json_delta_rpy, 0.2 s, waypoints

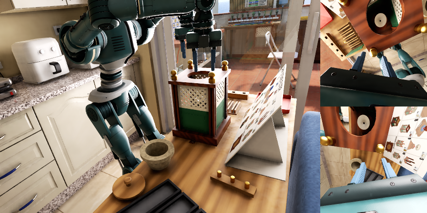R 568 -123 333, -1 0 -100, 93 36 -1, 46. L 425 74 333, 0 1 -100, -67 -75 -1, 46. Base. Camera 826 -792 536, -52 74 -43, 85 52 -12

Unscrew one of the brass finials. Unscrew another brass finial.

{"right": {"position": {"x": 12.5, "y": 30.1, "z": -1.0}, "rotation": {"roll": 0.0, "pitch": 0.0, "yaw": -6.5}}, "left": {"position": {"x": -0.1, "y": 0.1, "z": 0.0}}}
